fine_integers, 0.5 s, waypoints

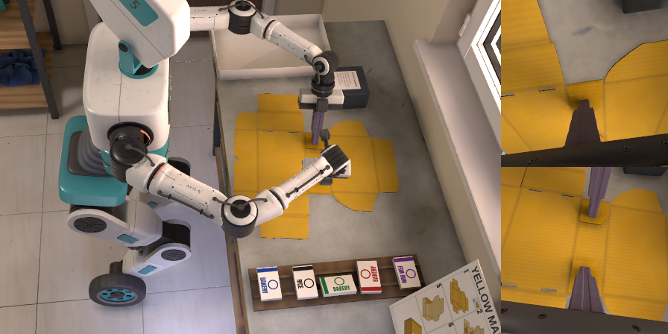R 577 -137 23, 3 37 -93, 100 -5 1, 0. L 584 3 23, -1 -38 -92, 100 -4 0, 0. Base. Camera 204 -1147 1613, 9 55 -83, 100 -5 7
57662,-13729,2328,-20718,-19701,-4126,0,58392,251,2335,20544,19629,-4030,0,0,0,0

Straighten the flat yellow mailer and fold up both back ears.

56767,-19598,6147,-21244,-20190,-3056,0,58081,6166,6052,21148,20237,-3087,0,4,2,7
